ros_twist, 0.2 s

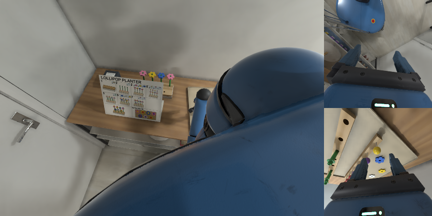R 288 -511 117, 7 -34 -94, 98 20 0, 62. L 138 215 113, 0 0 -100, 0 100 0, 94. Base. Camera 85 -38 864, 41 -29 -87, -58 -82 0

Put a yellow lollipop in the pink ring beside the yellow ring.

right_twist: {linear: {x: 0.000, y: 0.000, z: -0.005}, angular: {x: 0.00, y: 0.00, z: 0.00}}
right_gripper: {position: 0.062}
left_twist: {linear: {x: 0.000, y: 0.000, z: 0.000}, angular: {x: 0.00, y: 0.00, z: 0.00}}
left_gripper: {position: 0.094}
cmd_vel: {linear: {x: 0.000, y: 0.000}, angular: {z: 0.00}}
